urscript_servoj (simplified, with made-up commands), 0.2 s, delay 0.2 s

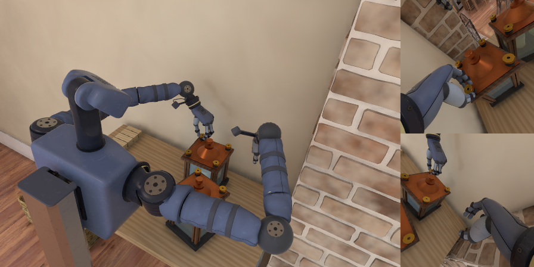R joints 109 86 -89 116 92 -68 11, 476 -365 1204, 5 2 -100, 94 34 6, 37, tips 15 21 125, 23 72 125, 6 73 125, -10 40 66, -21 39 59. L joints 84 6 -80 50 111 -69 -56, 615 -68 1075, -1 -5 -100, 6 100 -5, 18, tips 18 -30 124, 24 -63 125, 6 -63 125, -10 -41 57, -21 -40 52. Torso joints 783. Base. Camera -450 -606 1994, 71 36 -61, 51 -86 7
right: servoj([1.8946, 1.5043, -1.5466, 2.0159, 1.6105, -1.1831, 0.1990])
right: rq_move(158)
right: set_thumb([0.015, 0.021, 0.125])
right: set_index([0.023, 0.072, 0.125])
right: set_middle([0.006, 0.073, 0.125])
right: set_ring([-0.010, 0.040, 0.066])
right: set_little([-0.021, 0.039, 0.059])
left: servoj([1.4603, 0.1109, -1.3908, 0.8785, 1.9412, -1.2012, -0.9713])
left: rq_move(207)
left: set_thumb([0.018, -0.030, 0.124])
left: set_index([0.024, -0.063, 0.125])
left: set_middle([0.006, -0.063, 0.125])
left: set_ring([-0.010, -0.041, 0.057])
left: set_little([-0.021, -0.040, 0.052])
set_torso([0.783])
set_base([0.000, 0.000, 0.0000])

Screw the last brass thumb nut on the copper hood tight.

right: servoj([1.8932, 1.5015, -1.5476, 2.0129, 1.6106, -1.1820, 0.1986])
right: set_thumb([0.015, 0.020, 0.125])
right: set_index([0.023, 0.073, 0.125])
left: servoj([1.4745, -0.0487, -1.3370, 0.5480, 1.9970, -1.4370, -1.3399])
left: rq_move(247)
left: set_thumb([0.013, -0.047, 0.118])
left: set_index([0.022, -0.055, 0.122])
left: set_middle([0.006, -0.055, 0.122])
left: set_ring([-0.011, -0.043, 0.056])
left: set_little([-0.021, -0.041, 0.051])
